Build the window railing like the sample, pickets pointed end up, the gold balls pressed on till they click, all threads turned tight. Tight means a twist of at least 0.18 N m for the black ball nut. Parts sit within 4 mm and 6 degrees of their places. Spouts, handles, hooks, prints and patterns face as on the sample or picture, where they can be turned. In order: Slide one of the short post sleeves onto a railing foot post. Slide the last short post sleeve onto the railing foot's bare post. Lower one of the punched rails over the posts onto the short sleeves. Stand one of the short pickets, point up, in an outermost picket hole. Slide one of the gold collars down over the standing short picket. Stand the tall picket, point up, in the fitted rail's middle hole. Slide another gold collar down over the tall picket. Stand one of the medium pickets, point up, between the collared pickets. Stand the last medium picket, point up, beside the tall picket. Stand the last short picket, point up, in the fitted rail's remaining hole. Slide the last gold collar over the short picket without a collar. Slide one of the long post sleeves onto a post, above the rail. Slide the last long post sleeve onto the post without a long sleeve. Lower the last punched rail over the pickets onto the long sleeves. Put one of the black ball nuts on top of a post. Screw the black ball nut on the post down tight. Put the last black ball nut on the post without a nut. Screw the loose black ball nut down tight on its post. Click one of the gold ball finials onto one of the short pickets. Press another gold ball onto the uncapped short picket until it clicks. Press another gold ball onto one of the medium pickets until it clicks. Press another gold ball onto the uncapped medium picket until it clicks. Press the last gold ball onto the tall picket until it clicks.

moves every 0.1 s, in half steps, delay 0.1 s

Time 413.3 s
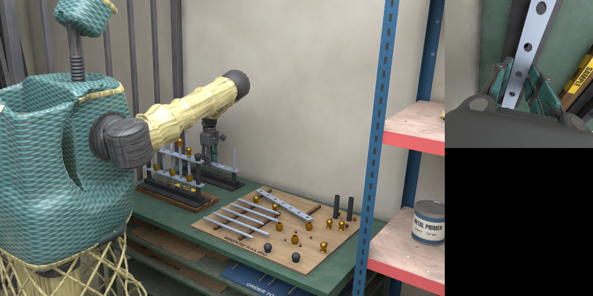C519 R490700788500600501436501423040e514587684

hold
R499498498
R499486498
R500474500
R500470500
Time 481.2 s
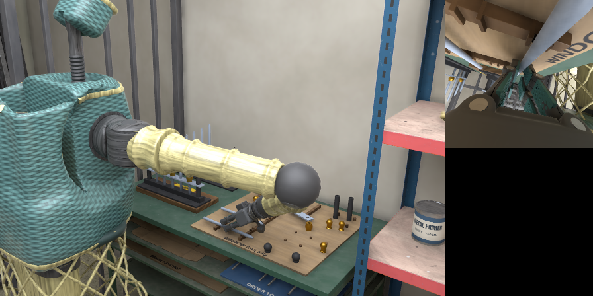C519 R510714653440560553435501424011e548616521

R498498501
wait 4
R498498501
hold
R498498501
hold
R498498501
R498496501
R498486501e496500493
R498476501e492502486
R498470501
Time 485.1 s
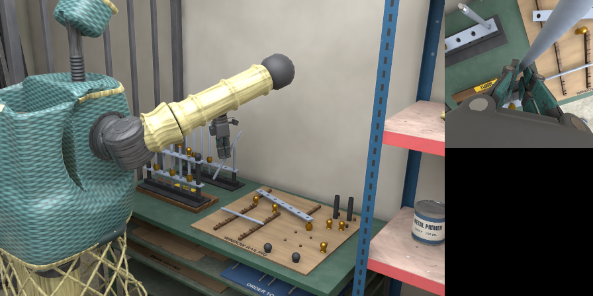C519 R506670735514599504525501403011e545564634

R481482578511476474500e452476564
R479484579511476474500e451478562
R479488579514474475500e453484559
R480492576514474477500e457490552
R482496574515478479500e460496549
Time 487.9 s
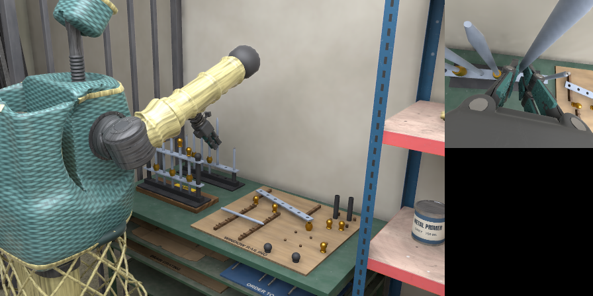C519 R496676777546579540565501424011e522564669

R498560501e501542518
R498558501
R500546500
R499530498
R498518499502500499500
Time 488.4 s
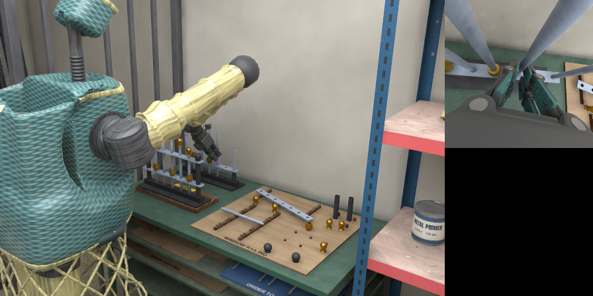C519 R496690777546579540565501424011e521573673

hold
hold
hold
R500500500500500500513
hold
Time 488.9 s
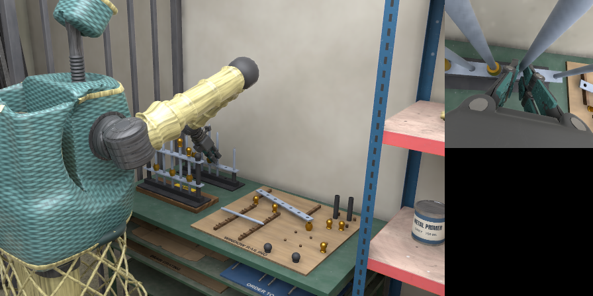C519 R496691777547578541565501424012e521574673

hold
hold
R497494497
R491484492
R484466488
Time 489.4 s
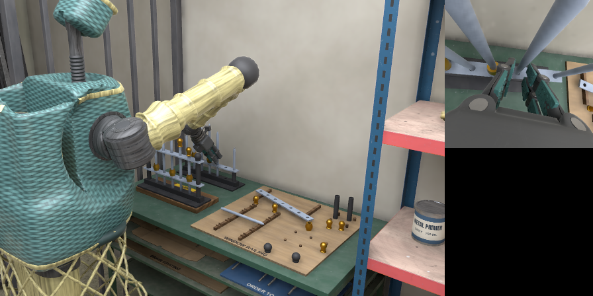C519 R495690776547578541565501424024e521572673

R478446481e499462484
R475440480e501460481
R480450481e499464484
R488468481497504503500e502476485
R499490475492508509500
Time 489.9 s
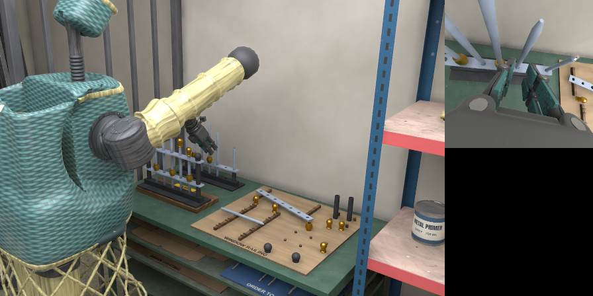C519 R490677772546579541564502424024e521564669

R510506464489512513500
R515512450487516518500
R518514439484520523500e541512461
R517514437483522526500e547518455
R521514436484524525506e547520453
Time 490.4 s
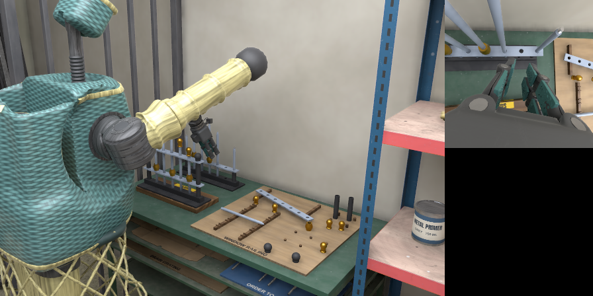C519 R493679759537589525553502415024e528564662

R521514438484524525500e548520449
R521514436487524527500e548524444
R521514436487524529500e549526440
R523516437489524528500e549528438
R524516439491524528500e548532434
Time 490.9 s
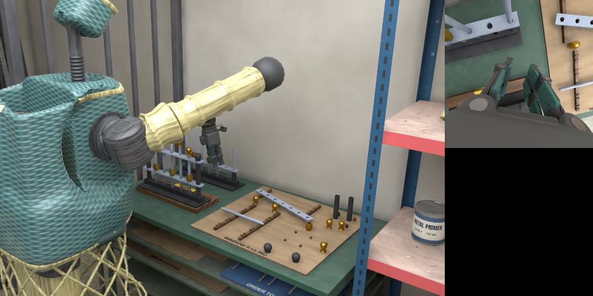C519 R499684740514599507530502405030e543571644

R524516439491526528500e548534428
R526514438493526527500e545536425
R526514438495526526500e543534419
R524516439497526526500e541540417
R524516439497526526500e538536410
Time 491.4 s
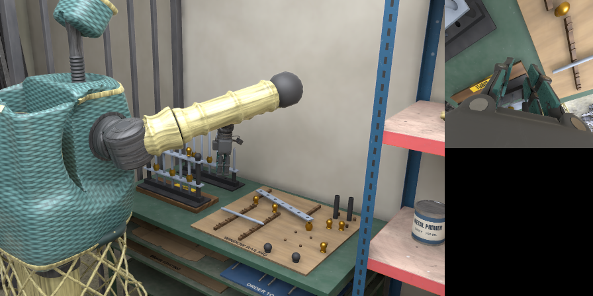C519 R506688723490599501505502400030e555581622

R526516440500526527500e533538407
R526518438500526527500e530542404
R526516438501528527500e525542401
R526518440503528526500e521542398
R526518440505526524500e516546391
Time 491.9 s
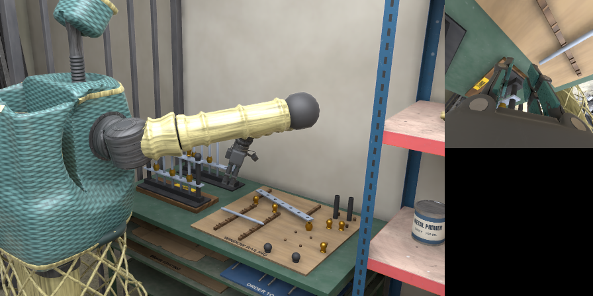C519 R514693706466594509479502402030e563592595

R526518440507526523500
R526518438507528525500
R525518441509528524500
R525518441509528522500
R525518441511528522500
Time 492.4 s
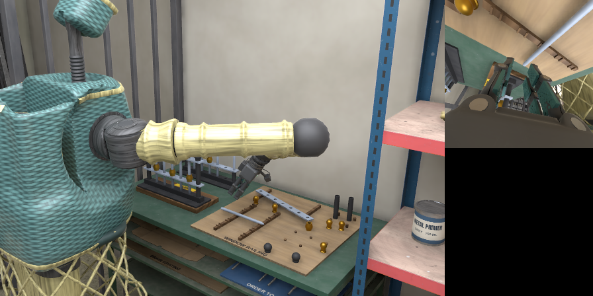C519 R521698689451583527454502411030e563602564

R525518443512526521500e480546389
R523514450511524518500e480540402
R519512457508520514500e479526421
R513508471507514510500
R507506481504510505500
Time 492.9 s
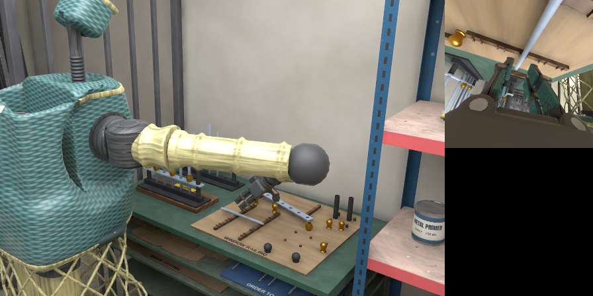C519 R527702676447572545437501423030e557611541

R504502491503506503500
hold
R500500500500500500500
R499500502
hold
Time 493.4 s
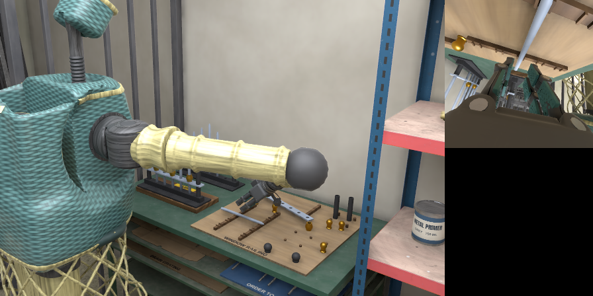C519 R527702674447570547435501424030e556612538

hold
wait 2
R497498503
hold
R498500501
hold
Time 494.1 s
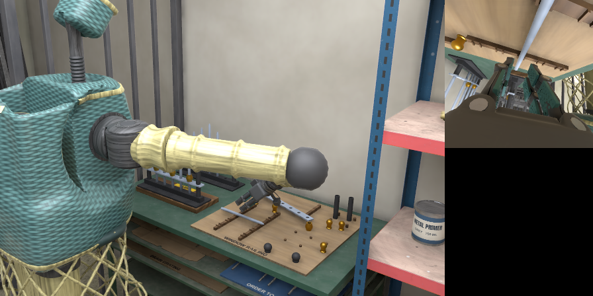C519 R527702675447570547435501424030e556612539

R500502500
R498512501
R498524501
R498538501
R498546499
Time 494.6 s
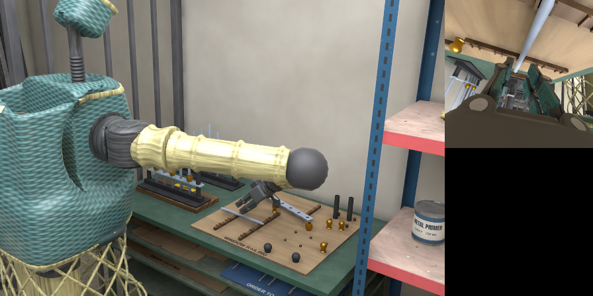C519 R527705675447570547435501424030e557612540

R499538498
R500524500e501512504
R498512501e501508502
Re500502500
hold
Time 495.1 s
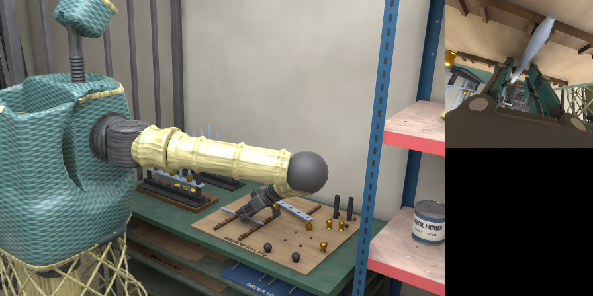C519 R527714675447570547435501424030e557616542

R498498501500500500470
R498500501
hold
hold
hold
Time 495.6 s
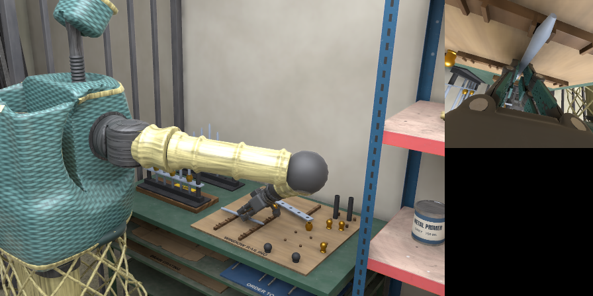C519 R527714675447570547435501424011e557616542

hold
R498486501
R498474501
R498468501498498499500
R497468505
R495472518496492493500
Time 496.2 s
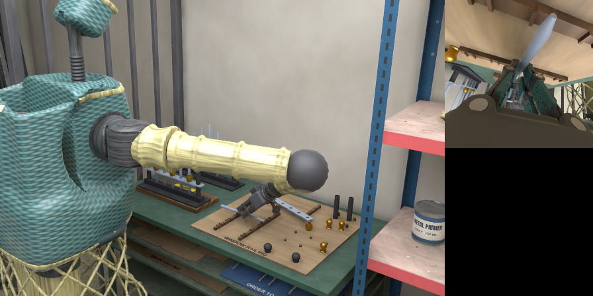C519 R527709675447571546435501424011e557613542

R490476530492486488500e513482546
R485474542486482481500
R481468551485478477500
R481464556485474475500
R481466556486474475500e514450604
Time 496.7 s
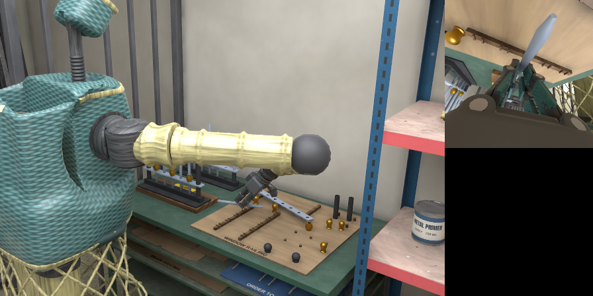C519 R524701685453583530448501415011e562603562

R483464555488476474500e507452602
R483464555488476474500e501448604
R481466556490474472500e496446603
R481466556492474471500e489446605
R481466556494476473500e483446601
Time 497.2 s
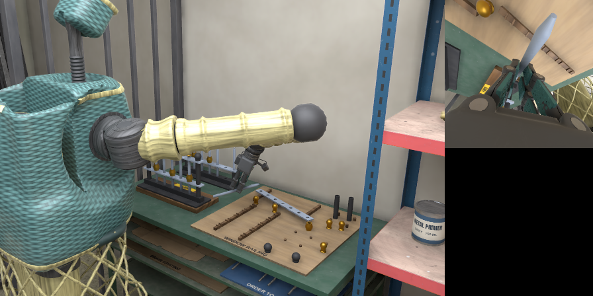C519 R519693699468594512468501405011e563592584

R482466553494476473500e478448598
R483466555496474472500e475450593
R483464557498474471500e470450590
R483466555498476471500e468450582
R483464555500476471500e465454579
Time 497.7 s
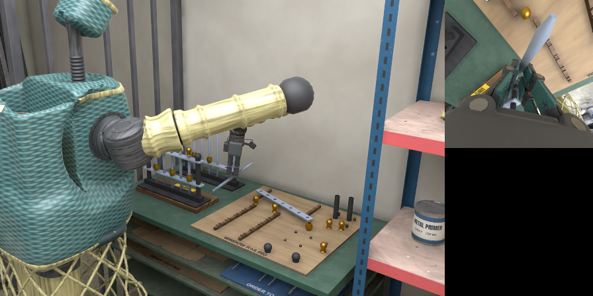C519 R515683716495600502494501400011e555575615

R481466556502474470500e463454573
R483466557502474472500e460456570
R483468557504474472500e459460566
R483468557506474471500e459462560
R483470557509474472500e457464558
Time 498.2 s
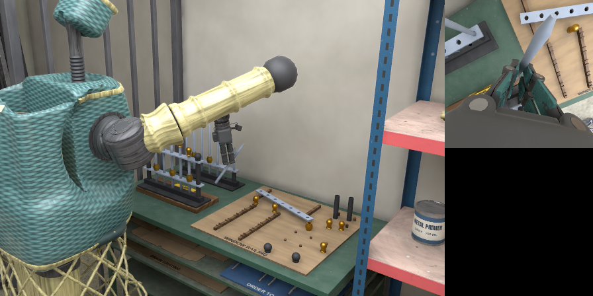C519 R510674731522597505519501402011e545563634

R486474558509476472500e457468554
R486480560509476474500e459476553
R487486564511474474500e461482551
R490488565513474473500e462486548
R492490565514474475500e465492544
